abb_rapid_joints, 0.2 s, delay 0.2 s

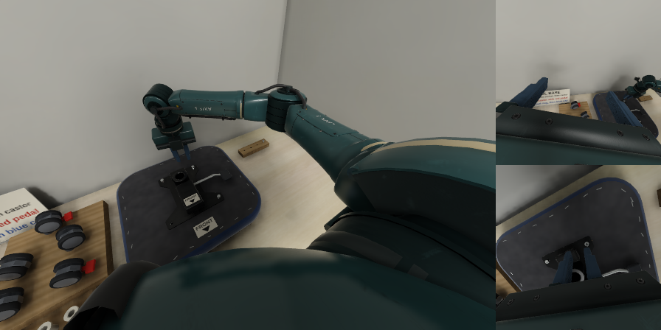R joints 82 20 -83 74 -103 89 -114, 562 -87 128, 10 -1 -99, -21 -98 -1, 23. L joints 44 78 18 116 -88 87 11, 400 389 515, 88 -25 -41, -30 -95 -7, 110. Torso joints 340. Base. Head -34 46. Camera 96 -44 519, 58 -38 -72, -55 -83 0
T_ROB_R: MoveAbsJ [82.4,19.5,-83.4,73.7,-103.3,89.0,-114.5], vmax, fine, tool0;
T_ROB_R: g_MoveTo 22.5;
T_ROB_L: MoveAbsJ [44.2,78.3,18.2,116.1,-87.9,86.6,10.6], vmax, fine, tool0;
T_ROB_L: g_MoveTo 110.0;
Set_torso [340.3];
Set_base [0.0,0.0,0.0];
Set_head [-33.6,46.3];

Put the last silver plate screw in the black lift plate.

T_ROB_R: MoveAbsJ [80.7,32.3,-82.9,77.2,-103.3,87.9,-111.0], vmax, fine, tool0;
T_ROB_L: MoveAbsJ [44.3,78.4,18.1,116.1,-87.9,86.5,10.7], vmax, fine, tool0;
Set_base [0.0,0.1,0.0];
Set_head [-33.4,46.3];
